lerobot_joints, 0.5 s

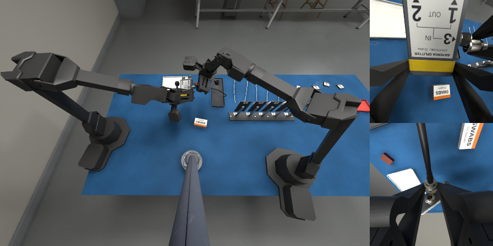R joints 61 29 59 4 73 -29, 318 32 186, 11 33 -94, -99 2 -11, 19. L joints 72 2 115 -49 40 -72, 290 83 147, 61 -33 -72, -7 -93 37, 60. Camera -99 12 647, 43 9 -90, 20 -98 0
{"right_j1.pos": 61.5, "right_j2.pos": 28.6, "right_j3.pos": 58.6, "right_j4.pos": 3.6, "right_j5.pos": 73.1, "right_j6.pos": -28.7, "right_grip.pos": 29, "left_j1.pos": 71.8, "left_j2.pos": 1.5, "left_j3.pos": 114.8, "left_j4.pos": -49.0, "left_j5.pos": 39.6, "left_j6.pos": -72.3, "left_grip.pos": 90}

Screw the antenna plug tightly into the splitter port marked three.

{"right_j1.pos": 62.2, "right_j2.pos": 26.1, "right_j3.pos": 64.0, "right_j4.pos": 3.4, "right_j5.pos": 70.0, "right_j6.pos": -28.2, "right_grip.pos": 22, "left_j1.pos": 73.9, "left_j2.pos": 2.7, "left_j3.pos": 115.1, "left_j4.pos": -50.7, "left_j5.pos": 39.9, "left_j6.pos": -69.0, "left_grip.pos": 83}
